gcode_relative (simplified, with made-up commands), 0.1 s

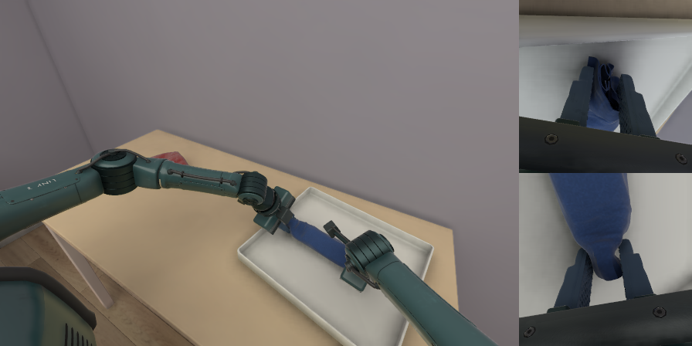R 574 -304 31, 54 -2 -84, 83 -15 53, 26. L 605 -101 32, 48 -29 -83, 84 -14 53, 24. Base. Camera 149 -271 548, 70 42 -58, 52 -85 1

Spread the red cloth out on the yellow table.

T1 G91 G1 X-4.1 Y-3.1 Z8.2 A0.3 B2.2 C0.0 S26.3
T2 G91 G1 X-1.8 Y3.8 Z7.2 A0.3 B2.2 C0.0 S24.5
